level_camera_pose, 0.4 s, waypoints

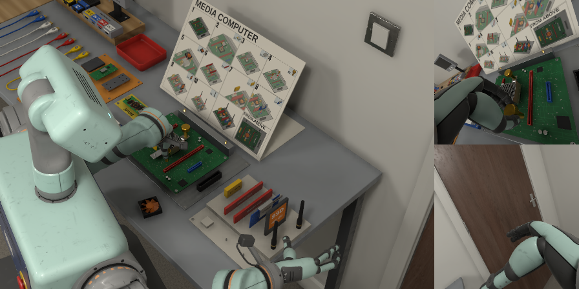R 194 1050 740, 34 34 87, 94 -11 -33, 81, tips 13 -10 103, 18 89 104, 3 90 105. L -117 1211 1144, 1 100 -1, -11 -1 -99, 17, tips 12 -24 104, 17 -54 105, 3 -54 105. Base. Camera 1306, 1 72 69, 100 -1 0
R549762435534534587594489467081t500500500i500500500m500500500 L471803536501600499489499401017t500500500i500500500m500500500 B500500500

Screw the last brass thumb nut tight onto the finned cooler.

L462806548501600500512500401002t500491498i500505499m500503499
